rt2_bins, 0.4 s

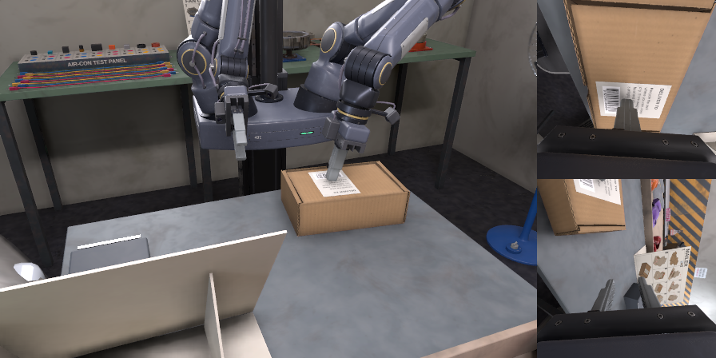R 434 -165 143, 86 -5 -50, 50 -3 87, 40. L 492 16 88, 2 -26 -97, 100 -7 4, 0. Base. Camera 1225 -286 495, -86 19 -47, 22 97 -1

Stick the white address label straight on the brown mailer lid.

0 129 128 127 128 128 128 163 128 132 151 128 128 128 255 128 128 128
